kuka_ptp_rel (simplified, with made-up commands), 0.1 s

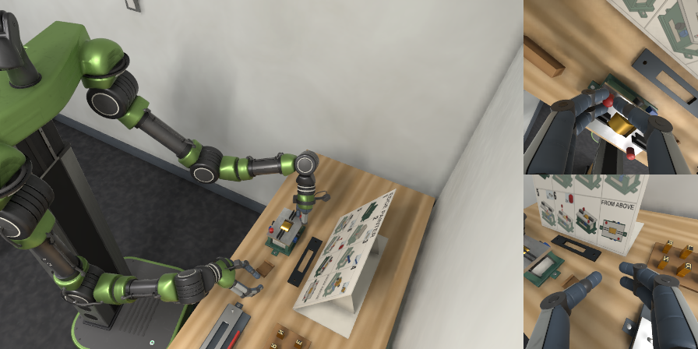R joints -6 -1 112 52 -73 60, 600 -61 115, 78 24 -58, 29 -96 0, 24, tips 0 -21 146, 12 20 147, -12 20 147. L joints 6 38 69 34 -99 107, 693 239 92, -3 10 -99, 27 -96 -11, 4, tips 0 11 144, 12 -11 146, -12 -10 146. Torso joints 567. Base. Camera 744 -616 1229, -16 66 -74, 97 24 1

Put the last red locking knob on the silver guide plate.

R: PTP_REL {A1 -0.01, A2 0.04, A3 -0.06, A4 -0.01, A5 0.01, A6 0.00}
R: GRIP(24.4)
L: PTP_REL {A1 0.02, A2 0.00, A3 -0.38, A4 -0.02, A5 0.29, A6 -0.22}
L: GRIP(0.0)
